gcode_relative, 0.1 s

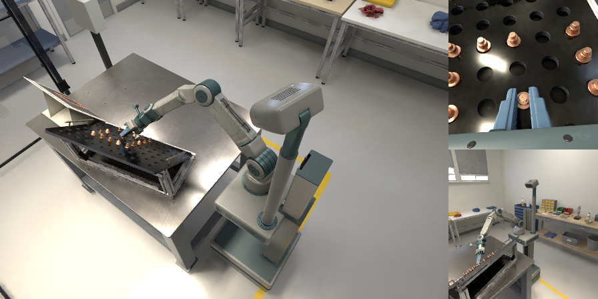R 775 204 162, 56 58 -60, 7 -75 -66, 15. Base. Camera -199 626 1284, 35 -47 -81, -81 -59 -1

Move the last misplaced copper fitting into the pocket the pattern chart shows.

G91 G1 X0.5 Y-1.8 Z2.0 A0.0 B0.0 C0.0 S0.0
